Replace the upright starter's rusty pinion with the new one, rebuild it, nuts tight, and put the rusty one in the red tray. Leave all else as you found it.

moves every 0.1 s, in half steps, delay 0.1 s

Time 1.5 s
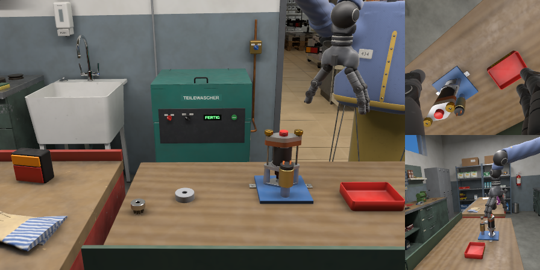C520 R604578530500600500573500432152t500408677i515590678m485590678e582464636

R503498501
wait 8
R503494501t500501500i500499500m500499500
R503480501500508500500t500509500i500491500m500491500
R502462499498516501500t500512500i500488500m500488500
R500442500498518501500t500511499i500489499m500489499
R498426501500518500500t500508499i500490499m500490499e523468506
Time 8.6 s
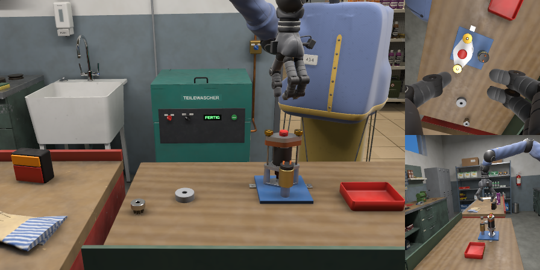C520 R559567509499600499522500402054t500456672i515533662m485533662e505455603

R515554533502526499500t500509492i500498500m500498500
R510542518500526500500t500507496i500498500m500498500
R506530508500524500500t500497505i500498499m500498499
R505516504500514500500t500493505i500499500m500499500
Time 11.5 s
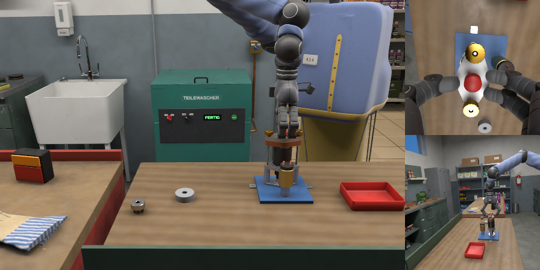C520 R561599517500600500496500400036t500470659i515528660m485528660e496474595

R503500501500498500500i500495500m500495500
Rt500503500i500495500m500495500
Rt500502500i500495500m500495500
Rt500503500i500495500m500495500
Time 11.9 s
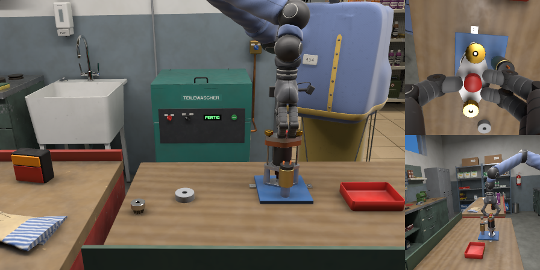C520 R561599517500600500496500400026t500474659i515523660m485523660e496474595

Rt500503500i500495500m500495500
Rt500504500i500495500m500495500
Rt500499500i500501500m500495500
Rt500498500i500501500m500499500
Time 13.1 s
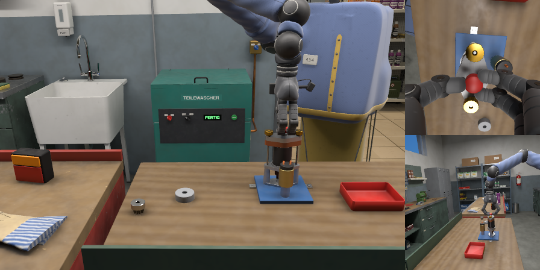C520 R561597517500600500496500400013t500480657i515517659m485514659e496473596

R503466501
R504464502e507480510
R503466505
R503466519
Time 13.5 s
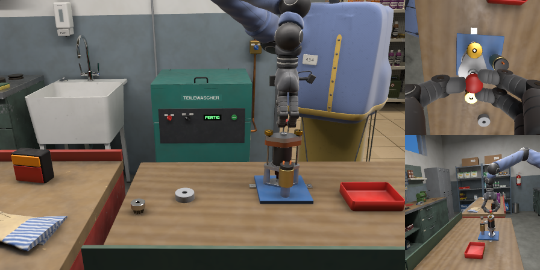C520 R561590517500600500496500400013t500480657i515517659m485514659e496470598

R504470538
R504474563
R504484582502502499500e471488551
R507504592
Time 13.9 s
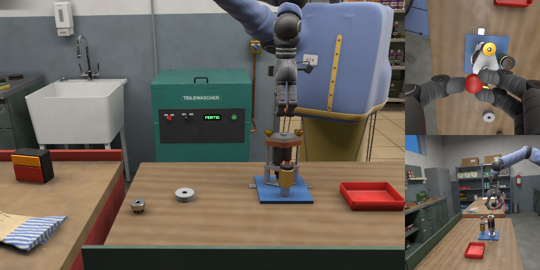C520 R561585526500600499495499400013t500480657i515517659m485514659e494466605

R507524592503502501500
R504552582
R505572564e466542506
R504590545502502499500e472552490
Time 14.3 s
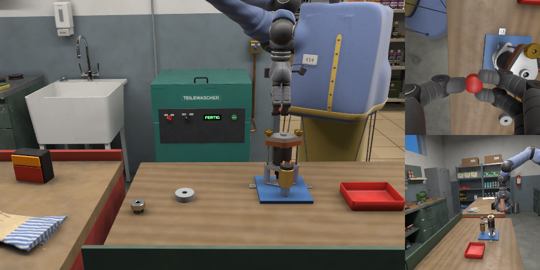C520 R562590542500600500494500400013t500480657i515517659m485514659e487467613

R504596531e475558478
R505600518500502500500e479568468
R503600512e484570465
R503600505e487572463
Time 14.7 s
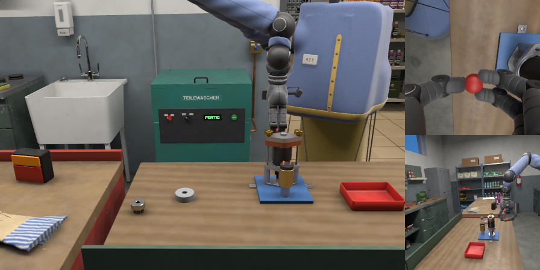C520 R562613550500600500493500400013t500480657i515517659m485514659e482479608

R503592501e489570466
R503582501e490566471
R503570501498502501500e490556478
R503550501e493540486
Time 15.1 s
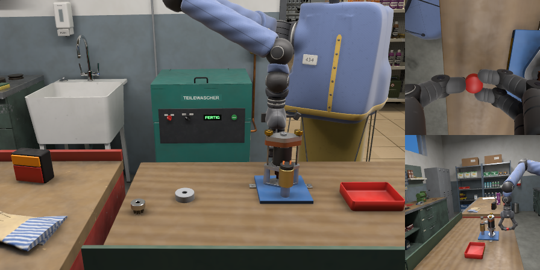C520 R562630550500600501493501400013t500480657i515517659m485514659e481493600

R503536501e494530492
R503516501e494516499
hold
R503496501500500500500
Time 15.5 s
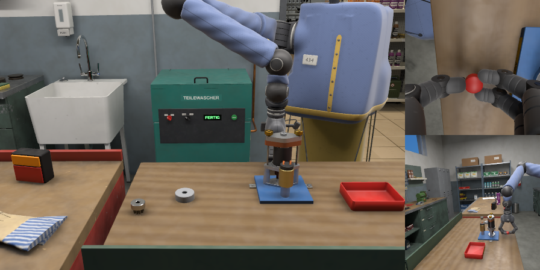C520 R562639550500600500492500400013t500480657i515517659m485514659e481499597

hold
R503500501
R502510499
R502520499
R501520502
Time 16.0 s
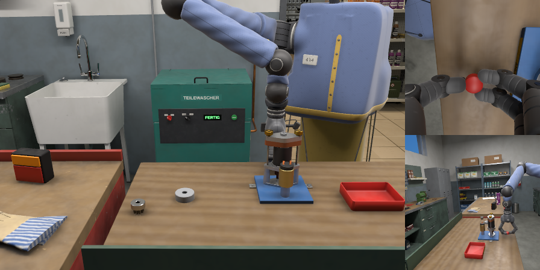C520 R562639550500600500492500400013t500480657i515517659m485514659e481500597

R501516502
R503512501
R503510501
hold
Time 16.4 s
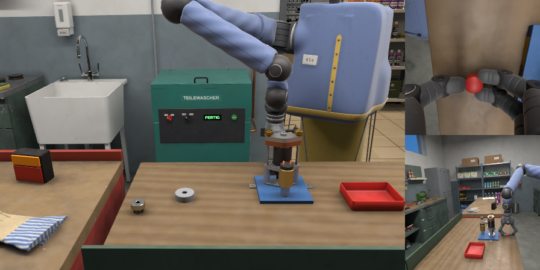C520 R562643550500600500492500400013t500480657i515517659m485514659e480503596

R503500501
hold
Ri500479488
Rt500517491i500484492m500486493
R503498501500502500500t500506497i500494498m500495498
Rt500499500i500501500m500501500
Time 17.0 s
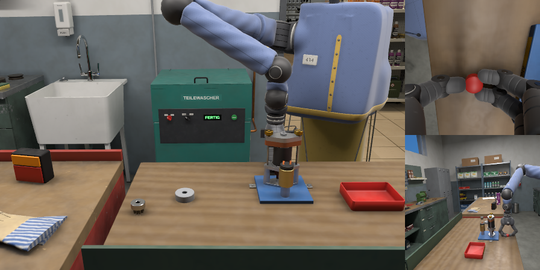C520 R562644550500600500492500400013t500480657i515517659m485514659e480504595

R503496501500504500500t500498500i500502500m500502500
Rt500497499i500503499m500503499
R503496501500504500500t500497499i500503499m500503499
Rt500489502i500511500m500513500
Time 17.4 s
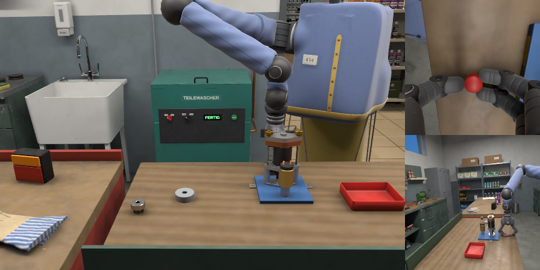C520 R562644550500600500490500400018t500477658i515519660m485517659e480504596

Rt500491501i500511501m500514501
Rt500495501i500507501m500510501
Rm500503501
hold
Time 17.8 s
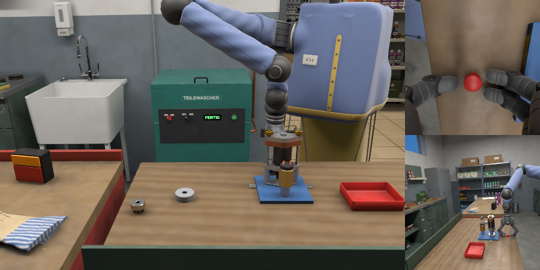C520 R562644550500600500489500401039t500468658i515529660m485529659e480504596

hold
R503480501t500496500i500505500m500505500e500484507
R503458501t500495502i500506502m500506502e500468514
R503434501e500452524
R503418501m500503501
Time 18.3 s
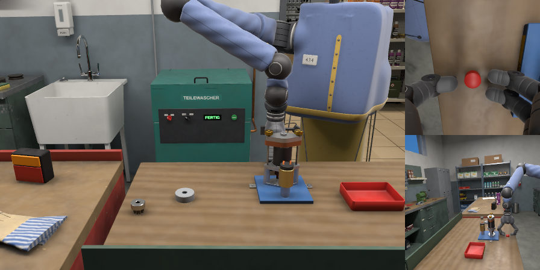C520 R562640550500600500489500401045t500466659i515533660m485533660e480500597

R503402501i500501500m500501500
R503396501500502500500e504432541
R501394497
R501394494
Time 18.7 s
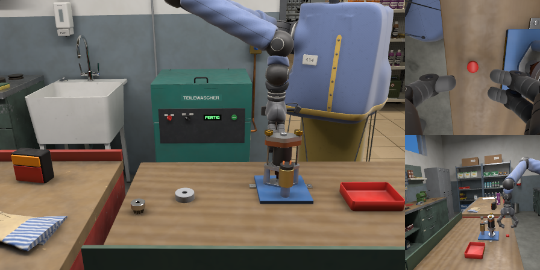C520 R562621550500600499488500401049t500463660i515535662m485535662e481487604

R499396488e510440539
R495398479e513442534
R489402466e517446529
R487406456
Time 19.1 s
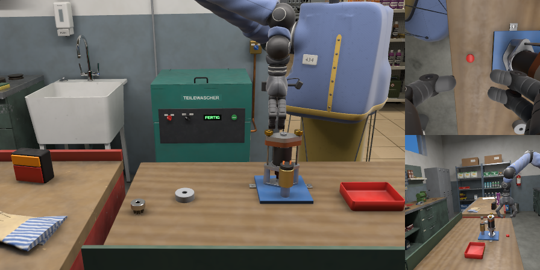C520 R561600548500600499488499401049t500463660i515535661m485535662e483473613

R482414442
R477428431501502502500
R474448419e527480479
R472468415e528488469
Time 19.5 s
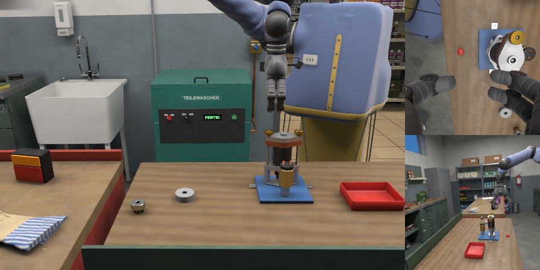C520 R557582536501600500487500401049t500463660i515535661m485535662e487465615

R475490423e521502467
R480508439e514514467
R488520460e505518472
R494522477e499518481
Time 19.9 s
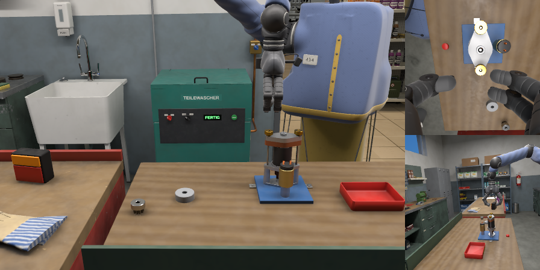C520 R551579520500600501487501401049t500463660i515535661m485535662e492464608

R499514491e496514491
Re496508498
hold
hold
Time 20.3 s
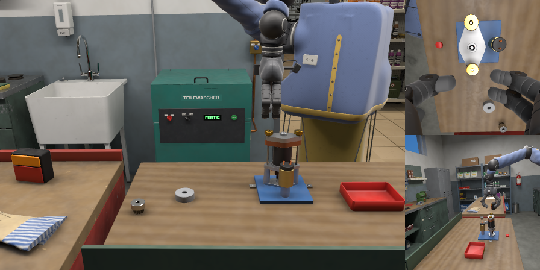C520 R550583517500600500487500401049t500463660i515535661m485535662e493466606

Rt500499500
Rt500493506i500507506m500507506
Rt500478515i500524515m500524515
Rt500458517i500537517m500537517
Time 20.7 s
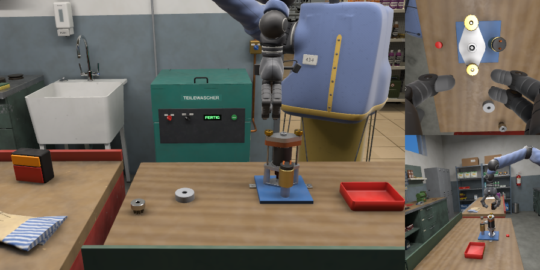C520 R550583517500600500487500401057t500459664i515539665m485539665e493466606

Rt500459511i500541511m500541511
Rt500467501
Rt500483498i500518499m500518499
hold
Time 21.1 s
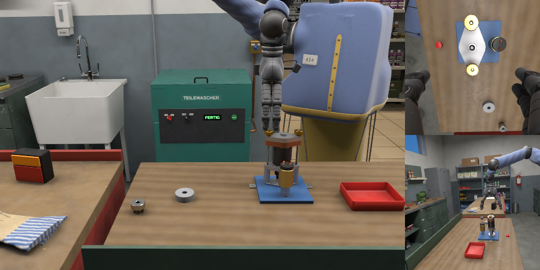C520 R550583517500600500487500401144t500416678i515582680m485582680e493466606

hold
R504480499t500505500i500496499m500497499
R504460499t500512500i500488500m500488500
R504436502t500512500
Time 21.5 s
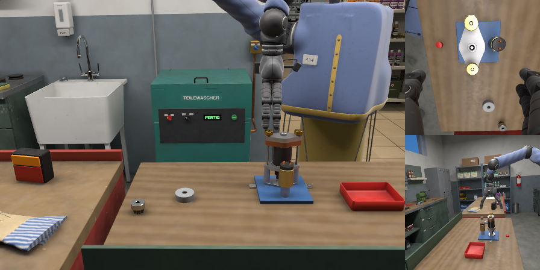C520 R550580517500600500487500401152t500411677i515587679m485587679e493465606

R504420502t500510499i500489499m500489499e514462524
R503408501500502500500t500507499i500489499m500490499e520454525
R504408499t500506500i500489500m500489500e535440527
R504418499t500506500i500488500m500488500e543432529
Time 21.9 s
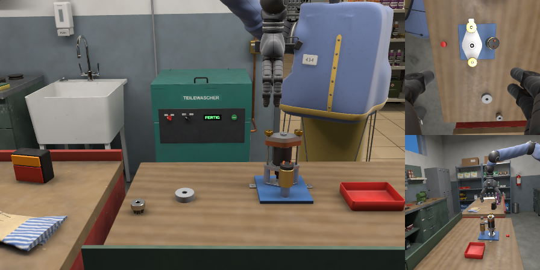C520 R550564517500600500486500401125t500424676i515571678m485572678e496457611

R506430501t500507500i500487500m500488500e537446523
R503448501t500508500i500488500m500488500e519472514
R501466502t500508500i500488500m500488500e510488508
Rt500508500i500488500m500488500
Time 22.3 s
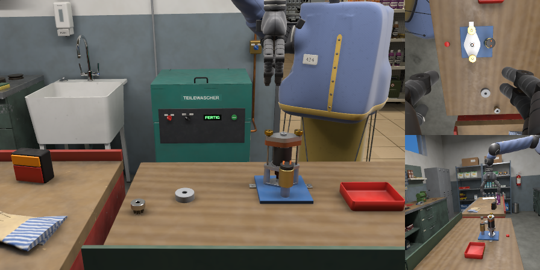C520 R550552517500600500486500401105t500432677i515558678m485560678e503446617

R503500501t500509500i500488500m500488500
R504522499t500509500i500488500m500488500
R506542501500502500500t500510500i500488500m500488500
R504564499t500509500i500488500m500488500
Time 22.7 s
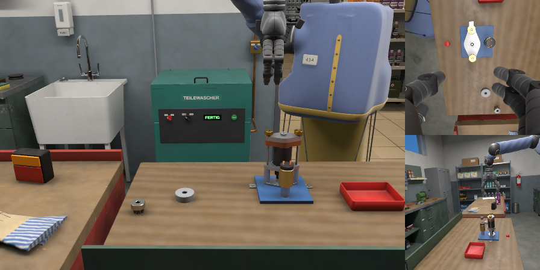C520 R550553517500600500486500401078t500443677i515543678m485544678e503446617

R503580501t500511500i500488500m500488500e476540475
R503594501t500512500i500489500m500488500e475546471
R506594501t500512500i500495500m500495500e472554469
R506592501t500512500i500496500m500495500e463570467
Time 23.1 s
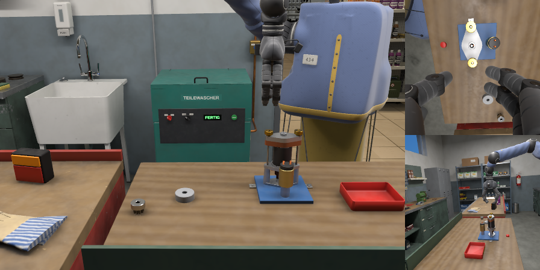C520 R550568517500600500485500401054t500454677i515531678m485531678e499454611

R503584501t500512500
R503568501t500501500
R504552502t500501499i500497499m500497499
R504536502t500501500i500500501m500499500
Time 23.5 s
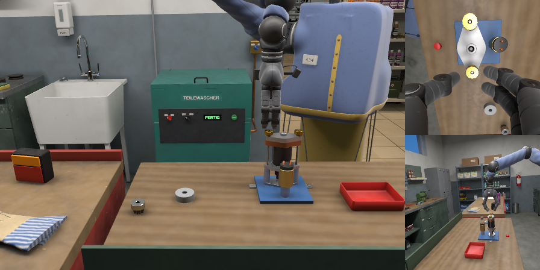C520 R550588517500600500485500401038t500466677i515527678m485527678e493466605

R503524501t500506499i500498499m500498499
R503514501i500499500m500499500
R503512501t500502500i500501500m500501500
R503508501i500499500m500499500e501504497
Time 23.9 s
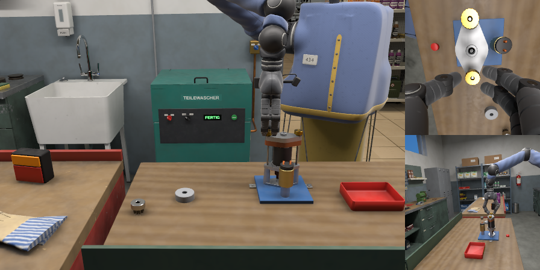C520 R550593517500600500485500401032t500470676i515525678m485525677e492470603

Rt500501500
Rt500500501i500499500m500500501
Rt500502500i500499500m500499500
Rt500503500i500497500m500497500
Rt500505500i500496500m500495500
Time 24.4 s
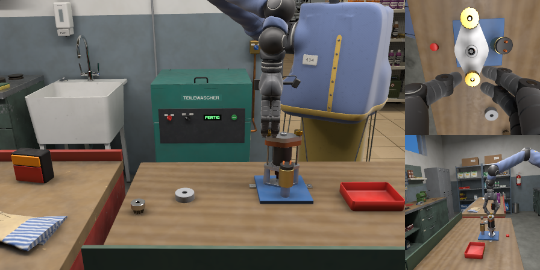C520 R550594517500600500485500401032t500471677i515525678m485525678e492470603

R503498501500498500500t500505500i500496500
Rt500504500i500496500m500496500
R504496499500496500500t500505500i500496500m500495500
Rt500499500i500496500m500495500
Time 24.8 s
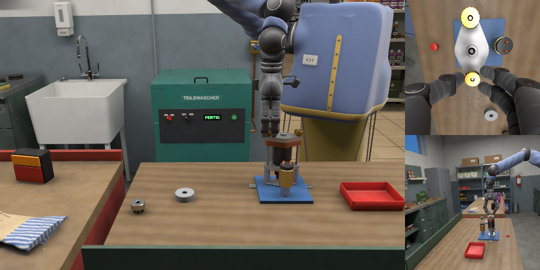C520 R550594517501600500486500401022t500476677i515521678m485520678e492470603

R503498501500496500500t500499500i500496500m500495500
R503498501i500496501m500500499
R503498501501496502500i500496501m500501500
Rt500506498i500498499m500496499
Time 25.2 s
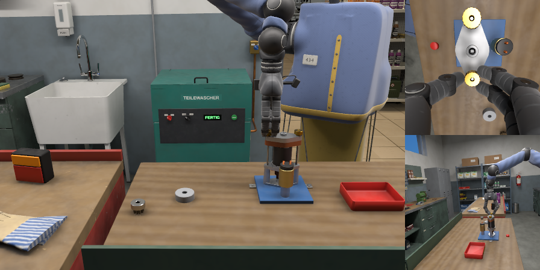C520 R550594517501600500489500401019t500475677i515517678m485517678e492470603

R503498501498494501500t500514495i500492496m500489497
R503498501498484501500t500515495i500491495m500488496
R503496501500466500500t500516494i500489495m500488495
R503496501500438500500t500516494i500489495m500488495e510486501
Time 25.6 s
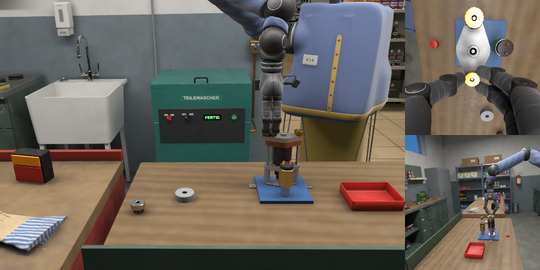C520 R550594517500600500495500400016t500477676i515515678m485515678e493469603

R503496501500414500500
R503496501500402500500t500518493i500488495m500487495e517474500
R503496501500400500500t500520492i500486494m500485494
R503496501498400501500t500523490i500484493m500483493e520474501
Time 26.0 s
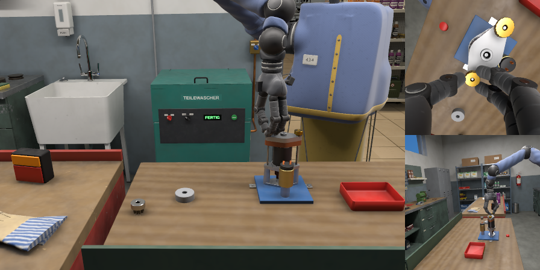C520 R550594517500600500548500412015t500477676i515515677m485515677e495465603

R503496501498398501500t500522490
R503496501500400500500e524474500
R504496499500398500500
R504496499500396500500e526472499
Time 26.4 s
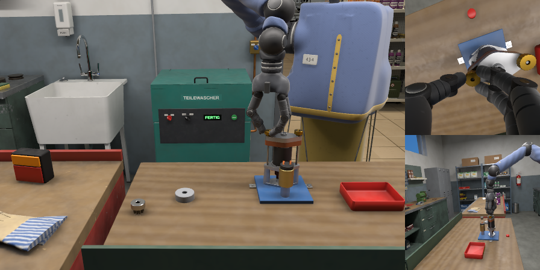C520 R550594517500600500594500466014t500478676i515515677m485515677e500459604

R504496499498394501500
R504496499498394501500e529472500
R503496501500396500500
R504496502500396500500e532474498
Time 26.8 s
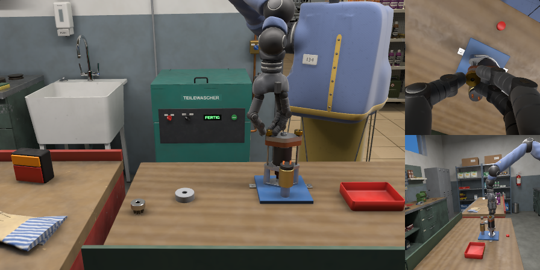C520 R550594517500600500591500540013t500478676i515515677m485514677e506453604

R504496502498396501500
R504496502498396501500e535472498
R504496502498396501500
R504496502498396501500
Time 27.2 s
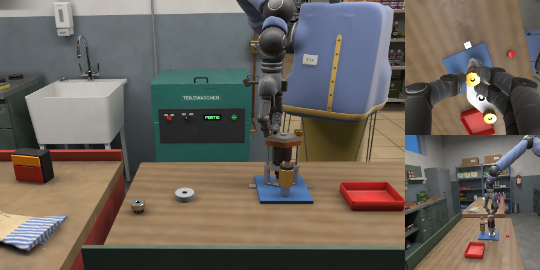C520 R550594517500600500539500592013t500478676i515515677m485514677e513447605

R504498502500394500500e537476494
R503496501500394500500
R504496502498394501500
R504496502498396501500e540478495
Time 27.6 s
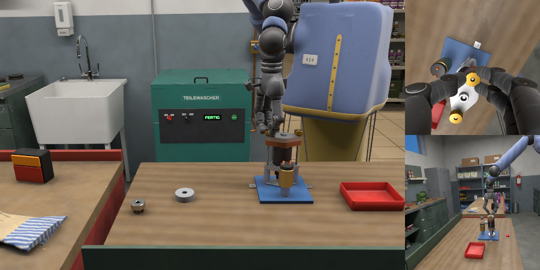C520 R550594517500600500465500594013t500479676i515515677m485514677e521441604

R503498501500396500500
R503498501500396500500e545480491
R503498501500394500500
R504498502498396501500
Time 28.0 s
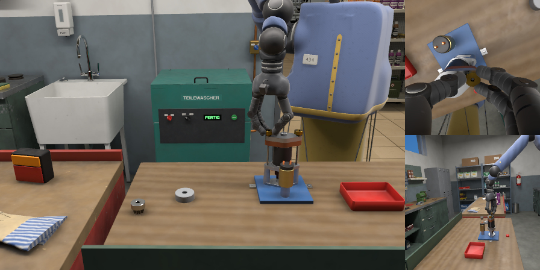C520 R550594517500600500410500544013t500479676i515515677m485514677e530436604

R503498501498398501500
R503498501500400500500e511498495
R503496501500400500500e495506496
R503498501500404500500e492506498
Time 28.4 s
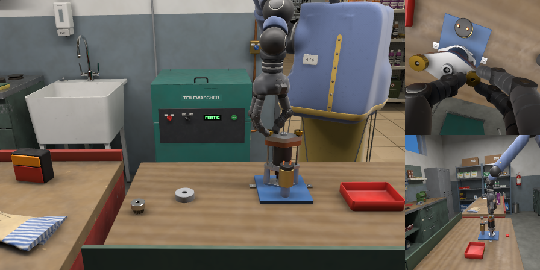C520 R550594517499600500404500472013t500479675i515515677m485514677e537432603

R503498501500436500500
R503498501500474500500
Rt500519492
Rt500513495i500489495m500489495
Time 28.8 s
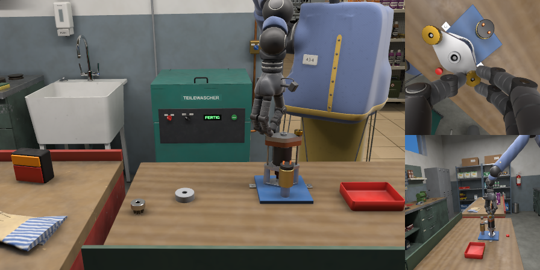C520 R550594517500600500427500431013t500479675i515515677m485514677e537432604

Rt500511496i500491496m500491496
R503496501t500504499i500496499m500496499e483508497
R503494501500502500500t500500499i500501500m500501500e473512499
R503490501500506500500t500499500i500502500m500502500e468514502
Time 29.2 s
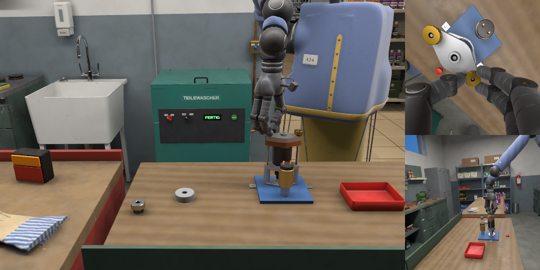C520 R550594517500600500427500432015t500478676i515515677m485515678e536433604

R503488501500514500500t500498500i500503500m500503500e469514504
R504490499500544500500t500497500i500504500m500504500e450526505
R504494499500578500500t500497500e396564503
R503498501500598500500i500506500m500506500e366594501
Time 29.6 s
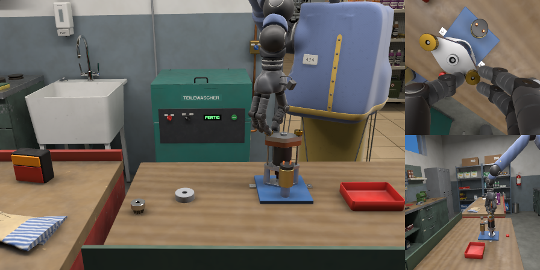C520 R550592517500600500414500450022t500475676i515519677m485519678e529435605

R498500501502604499500t500500501m500506500
R501498502502604499500i500504500
R507494500501602502500
R510496501501602502500
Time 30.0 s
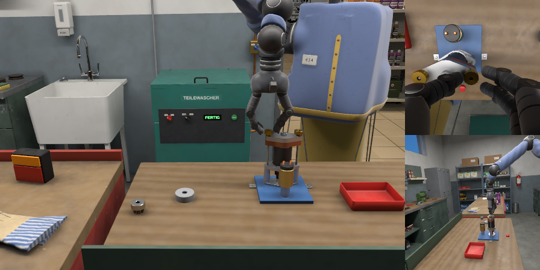C520 R550592517501600500402501521028t500474677i515524677m485525678e508450606

R504498499500602500500
R500500500500602500500t500499500
R500500500500602500500e477530494
R503500501500602500500
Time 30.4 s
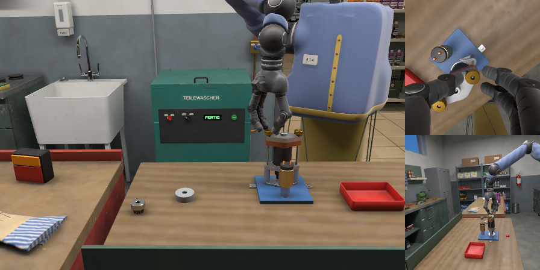C520 R550592517500600500442500581029t500474677i515525678m485525678e502457605

R506496501500602500500
R506498501502602499500e478532493
R503498501502602499500
R503498501501604502500
